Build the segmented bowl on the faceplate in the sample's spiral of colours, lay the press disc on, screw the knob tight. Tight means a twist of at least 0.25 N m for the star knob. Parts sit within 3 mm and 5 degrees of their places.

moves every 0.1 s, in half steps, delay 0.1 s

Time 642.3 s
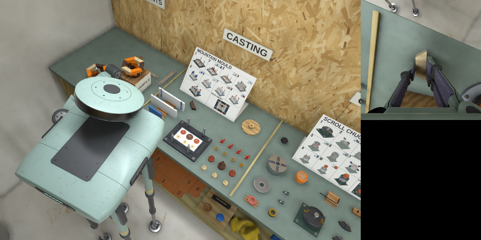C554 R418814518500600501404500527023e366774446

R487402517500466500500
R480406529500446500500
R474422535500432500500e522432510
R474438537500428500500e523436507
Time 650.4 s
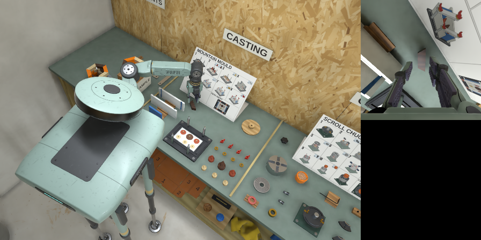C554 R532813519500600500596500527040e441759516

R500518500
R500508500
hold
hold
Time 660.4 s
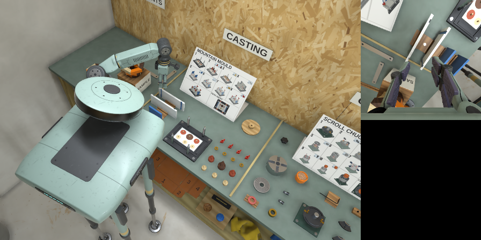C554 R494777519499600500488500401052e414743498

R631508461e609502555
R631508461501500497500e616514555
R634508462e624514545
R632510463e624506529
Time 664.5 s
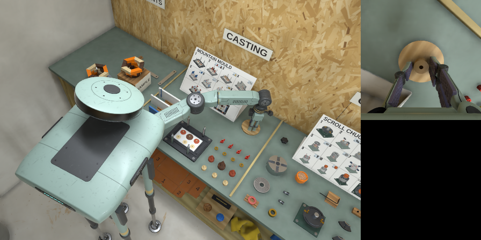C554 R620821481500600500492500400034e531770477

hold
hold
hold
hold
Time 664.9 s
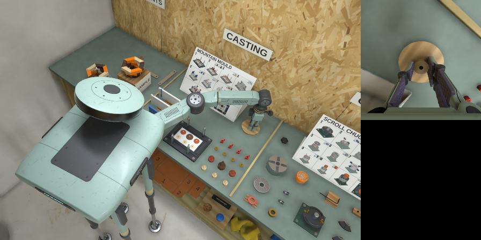C554 R620821481500600500492500400031e531770477

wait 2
R500486500
R500468500
R499442498
R491426496
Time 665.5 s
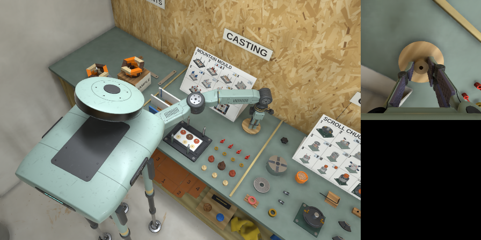C554 R620813481500600500492500400031e531768475

R465420493
R430428489e434442572
R398440488500498500500e400436597
R379450483e389444595
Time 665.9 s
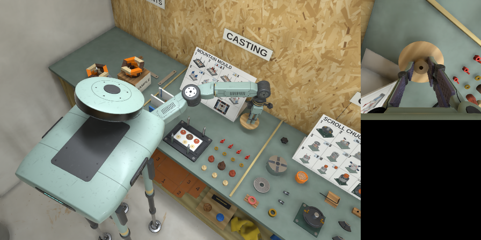C554 R605799479501600501492501400031e519756486

R370462484
R367468486498498504500
R364474490498496504500e392486565
R363476491e394502561
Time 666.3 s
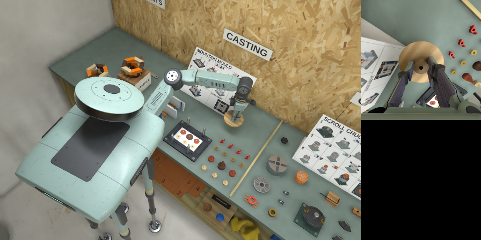C554 R581793476501600501494501400031e496749502

R363480495
R361480499499498503500
R366482503
R363484507498496501500
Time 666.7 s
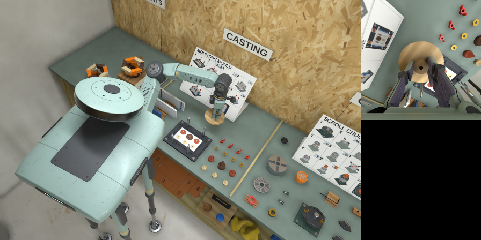C554 R554789476501600501495501400031e472748511

R364484512
R363486514498498504500
R362488520498498504500
R364488523e365520492
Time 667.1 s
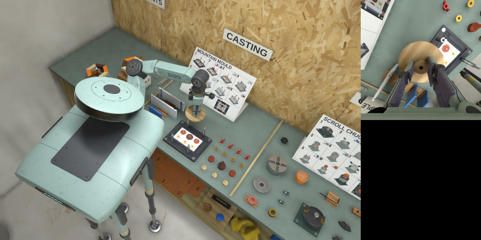C554 R523786480501600501497501400031e446750513

R363488529499498503500
R365490529499496503500e363528469
R370492533e354510442
R367492540e342494412
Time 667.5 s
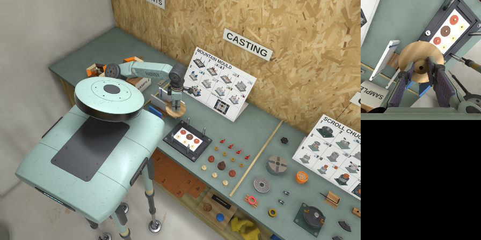C554 R499784485501600500499500400031e417755506

R369490543498498501500e349492393
R370492548e365500384
R372492551501498502500e386496373
R372492556501496502500e406494370
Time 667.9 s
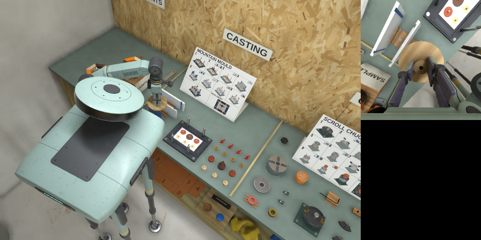C554 R473782494501600500500500400031e389754484

R374492559e426496381
R376492565e445494393
R379492570501498502500e463486406
R380492572e476494430
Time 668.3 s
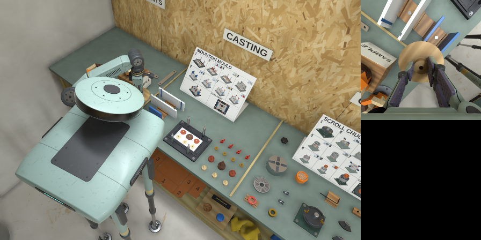C554 R448781507501600500502500400031e377753462

R384494574501498502500e486490447
R382496580e491498470
R386496582503496501500e496504493
R390496585e501502506
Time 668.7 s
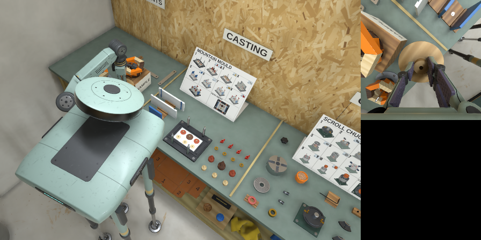C554 R425780523501600500503500400031e375753456

R390496589e508494516
R396498590501498502500e514488527
R396498595
R399500595501498502500
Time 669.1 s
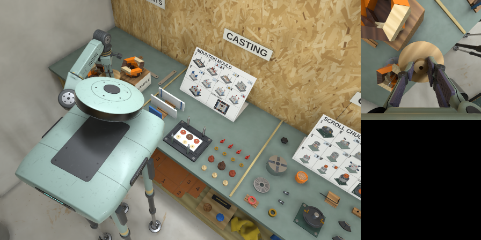C554 R401779543501600499505499400031e377751461

R401502599
R404506599504498502500
R415510590504498502500
R430514576502498503500
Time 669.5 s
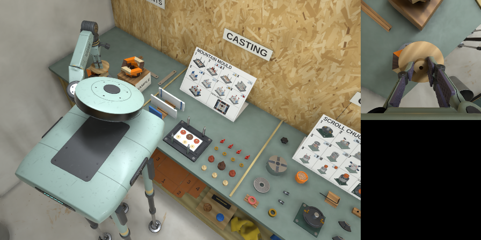C554 R383780562502600500506499400031e384753477

R458524550502498503500
R477530528
R492530510
R497522502
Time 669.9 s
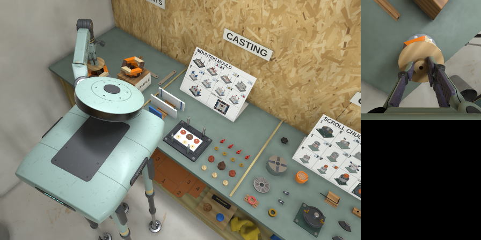C554 R379785567500600500507500400031e387755482

R498514501
hold
hold
hold
R501508502
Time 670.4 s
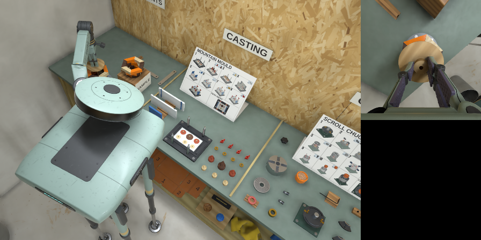C554 R378786567500600500507500400031e387756482

R501516502
R501520502
R500520500
R500524500
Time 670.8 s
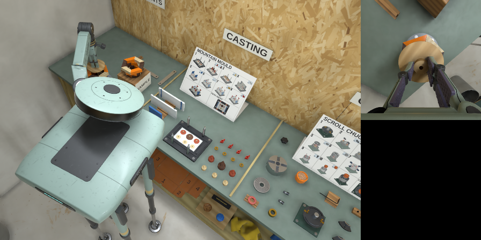C554 R379790567500600500507500400031e385758482

R500528500
R500530500
R500528500
R500520500
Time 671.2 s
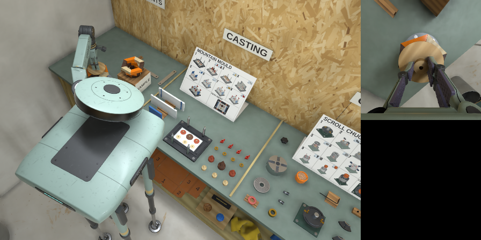C554 R379796567500600500507500400031e383761481

R500514500
R500508500
hold
hold
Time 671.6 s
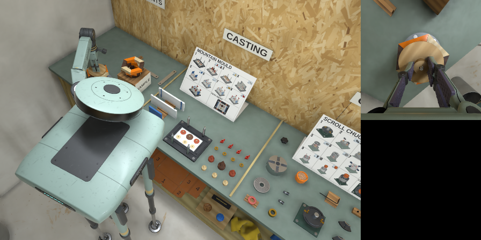C554 R379798567500600500507500400031e383762480

R500502500500500500510
hold
hold
hold
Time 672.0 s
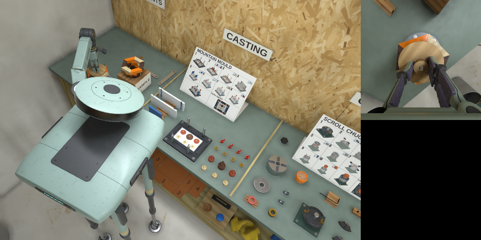C554 R379798567500600500507500400041e383762480

hold
hold
R500490500
R500474500
R503454493500502500500
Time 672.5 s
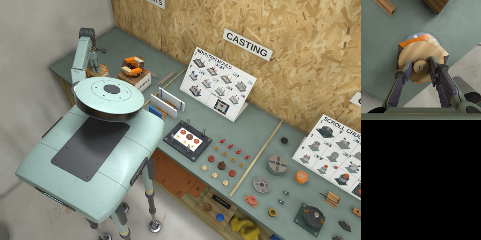C554 R379794567500600500507500400041e383761480

R509440480500506500500
R516438454500514500500
R527448427500522500500
R531470417500524500500
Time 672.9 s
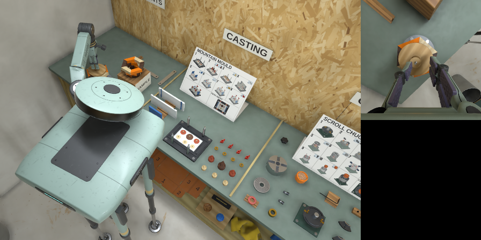C554 R382784559500600501498501400041e381755474

R528498431497520499500
R516516454497512499500
R508522479499506498500
R503516493499502498500
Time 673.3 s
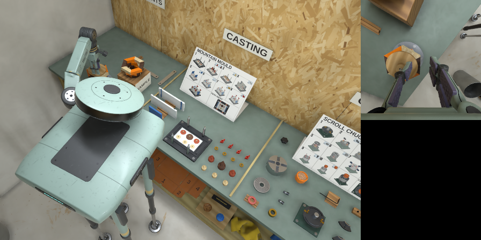C554 R386786548500600501488501401041e376756464

hold
hold
hold
hold
B499496498
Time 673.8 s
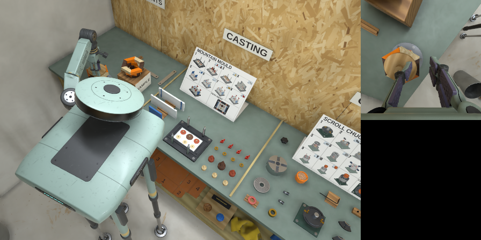C554 R386786548500600500488500401041e376757464

B498488496
R502500499 B497479492
B496472490
B495467487
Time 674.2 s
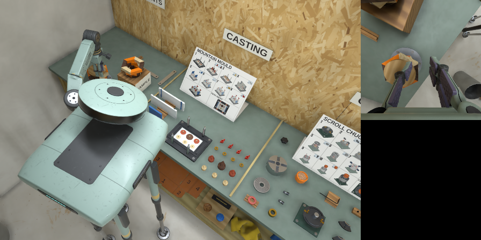C554 R395786545500600500486500401041e384757461

B494462486
B494461485
B494460485
B494462485
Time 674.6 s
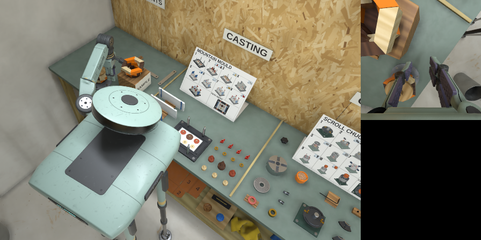C554 R415786537500600500482500402041e400757454

B495466487
B495471488
B496478491
B498486494
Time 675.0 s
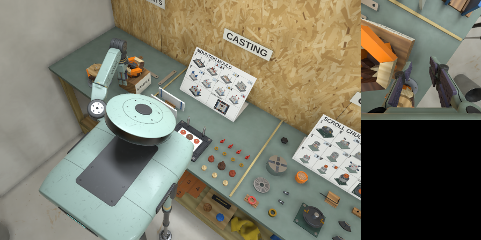C554 R432786530500600500478500402041e413757447

B500493498
B500495498
B499490496
B499481492
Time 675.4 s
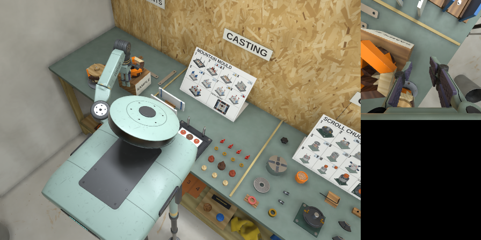C554 R435786529500600500478500403041e416757446

B499472490
B499466487
B498462486
B498459484
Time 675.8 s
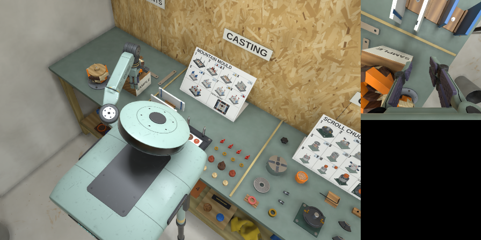C554 R454786521500600500474500404041e430757440

B498459484
B498460484
B498464486
B498469488
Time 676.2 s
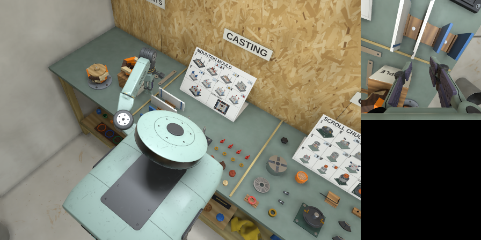C554 R474786512500600500470500405041e447757432

B499476491
B499484494
B500492497
hold
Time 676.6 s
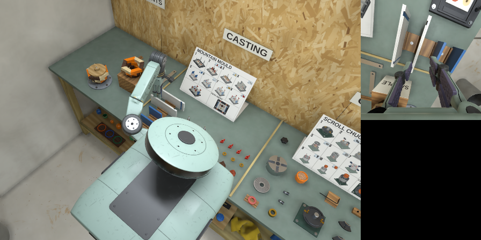C554 R481786508500600500468500405041e455757428

hold
hold
hold
hold
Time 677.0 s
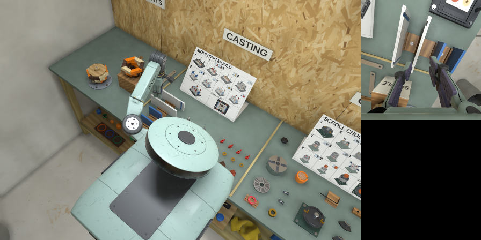C554 R481786508500600500468500405041e455757428

hold
R506488499500498500500
R520476495500492500517
R550468486500480500500
R582470477500468500500
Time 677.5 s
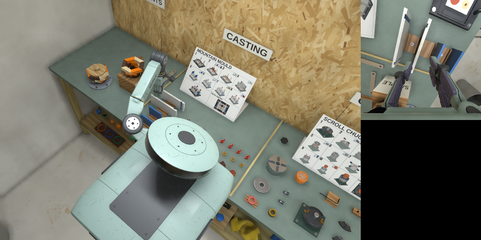C554 R484783508500600500472500404046e456754428

R609476470500456500500e520480513
R625482467500450500500e525490525
R629492465499448498500e527498533
R633496464499448498500e533496538
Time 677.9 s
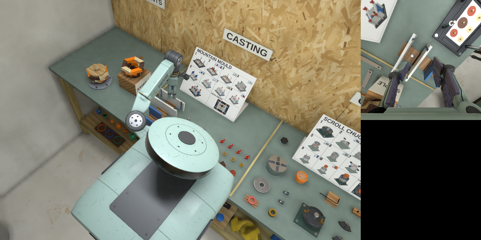C554 R510778501500600501507501400058e461751432

R633500464499446498500e540502546
R633502464499446498500e547494546
R631506464499446498500e553492545
R631506464500446500500e560480540
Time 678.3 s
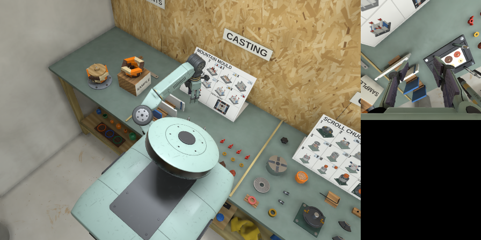C554 R533779494500600500539500408058e470750441

R633508464499446498500e568486545
R632508466499446498500e574492548
R629508465501448497500e579486540
R631508464502446499500
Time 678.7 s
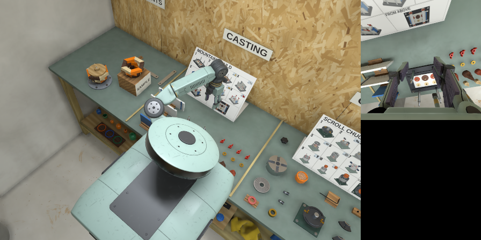C554 R561780487500600500571500429058e486747450

R629510465500446500500e592486535
R632512466499446498500e600498537
R633514467501448497500e604514539
R632514466501446497500e611510530
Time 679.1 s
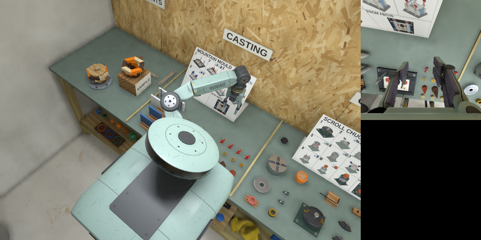C554 R591783479499600500594501465058e506745457

R631514464501446497500e612502518
R627518466502448499500e616512513
R627520466502448499500e617516507
R632524466499446498500
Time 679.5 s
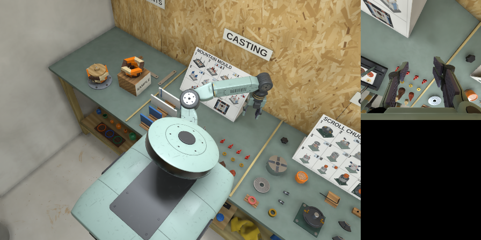C554 R614785472499600500600501497058e531747461

R628526468501448497500
R628528468502448499500
R626536469502448499500
R625544470502448499500
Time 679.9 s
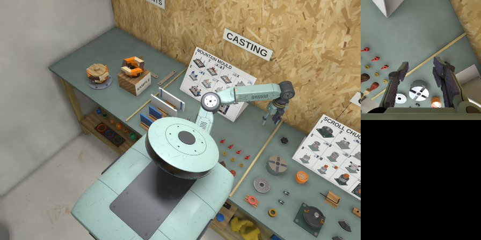C554 R640791465499600500594501533058e556749455

R616556471501452497500
R600566476501460497500
R567568487503472498500
R536564494502486499500
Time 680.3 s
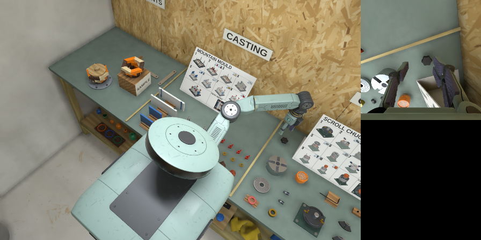C554 R664804458499600500579501562058e575756448

R510552501501494497500
R502544503
R499532503
R499524503
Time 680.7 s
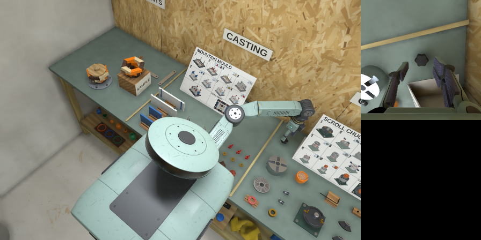C554 R665813458500600500577500564058e576760450

R498512501
hold
hold
hold
